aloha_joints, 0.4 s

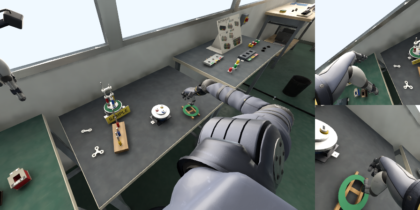R joints -35 61 28 80 74 -39 -9, 374 -665 51, 0 0 -100, 96 -28 0, 15, tips 17 26 107, 17 68 108, 6 44 74, -10 40 67, -22 39 59. L joints 98 10 -71 79 59 -97 62, 610 -19 432, 0 0 -100, -100 0 0, 96, tips 15 12 123, 21 -106 124, 4 -106 125, -13 -107 122, -28 -104 102. Torso joints 741. Base. Head -49 46. Camera 104 -61 673, 46 -52 -72, -75 -66 0
[1.707, 0.170, -1.233, 1.378, 1.029, -1.686, 1.089, 1.00, 0.015, 0.012, 0.123, 0.021, -0.106, 0.124, 0.004, -0.106, 0.125, -0.013, -0.107, 0.122, -0.028, -0.104, 0.102, -0.605, 1.067, 0.481, 1.400, 1.285, -0.687, -0.157, 0.15, 0.017, 0.026, 0.107, 0.017, 0.068, 0.108, 0.006, 0.044, 0.074, -0.010, 0.040, 0.067, -0.022, 0.039, 0.059, 0.741, 0.000, 0.000, 0.000, -0.849, 0.799]

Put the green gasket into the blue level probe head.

[1.707, 0.171, -1.233, 1.378, 1.029, -1.686, 1.089, 1.00, 0.015, 0.012, 0.123, 0.021, -0.106, 0.124, 0.004, -0.106, 0.125, -0.013, -0.107, 0.122, -0.028, -0.104, 0.102, -0.517, 1.036, 0.372, 1.327, 1.289, -0.635, -0.210, 0.15, 0.017, 0.026, 0.107, 0.017, 0.068, 0.108, 0.006, 0.044, 0.074, -0.010, 0.040, 0.067, -0.021, 0.039, 0.060, 0.741, 0.000, 0.000, 0.000, -0.849, 0.799]
